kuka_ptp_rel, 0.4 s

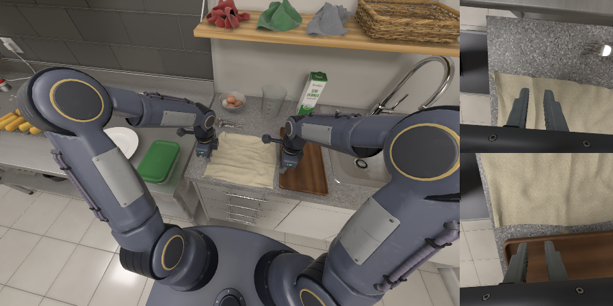R joints -38 30 -26 107 -9 51 110, 422 -118 70, 0 0 -100, 100 0 0, 22. L joints -1 25 10 110 -30 53 -60, 421 181 57, 0 0 -100, 100 1 0, 19. Torso joints 540. Base. Head 11 54. Camera 44 15 635, 58 12 -81, 20 -98 0

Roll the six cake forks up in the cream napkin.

R: PTP_REL {A1 9.69, A2 5.60, A3 0.66, A4 -15.10, A5 2.38, A6 6.96, A7 -9.85}
R: GRIP(24.5)
L: PTP_REL {A1 0.50, A2 10.83, A3 1.86, A4 -18.53, A5 -0.36, A6 7.70, A7 -2.97}
L: GRIP(19.5)
